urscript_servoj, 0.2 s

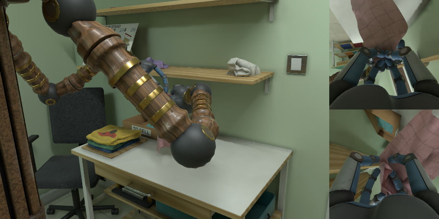R joints 80 44 -100 112 86 -41 -128, 674 -116 275, 47 81 -36, -84 54 12, 41, tips 0 -31 178, 28 0 178, 0 30 178, -30 0 178. L joints 35 40 -74 122 46 -80 -65, 614 -106 337, 32 -61 -72, 69 67 -26, 4, tips 0 13 174, 11 4 173, -3 -11 173, -13 2 175. Torso joints 451. Base. Camera -358 -874 617, 76 59 -28, 61 -79 -4
servoj([1.3979, 0.7707, -1.7386, 1.9494, 1.5069, -0.7123, -2.2395]) # right
rq_move(202) # right
set_thumb([0.000, -0.031, 0.178]) # right
set_index([0.028, 0.000, 0.178]) # right
set_middle([0.000, 0.030, 0.178]) # right
set_ring([-0.030, 0.000, 0.178]) # right
servoj([0.6183, 0.7037, -1.2891, 2.1356, 0.7954, -1.4038, -1.1259]) # left
rq_move(250) # left
set_thumb([0.000, 0.013, 0.174]) # left
set_index([0.011, 0.004, 0.173]) # left
set_middle([-0.003, -0.011, 0.173]) # left
set_ring([-0.013, 0.002, 0.175]) # left
set_torso([0.451])
set_base([0.000, 0.000, 0.0000])

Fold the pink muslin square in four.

rq_move(210) # right
set_thumb([0.000, -0.026, 0.176]) # right
set_index([0.022, 0.000, 0.175]) # right
set_middle([0.000, 0.023, 0.175]) # right
set_ring([-0.022, 0.000, 0.175]) # right
rq_move(255) # left
set_thumb([0.000, -0.001, 0.165]) # left
set_index([-0.010, 0.000, 0.158]) # left
set_middle([0.000, 0.011, 0.158]) # left
set_ring([0.011, 0.000, 0.158]) # left
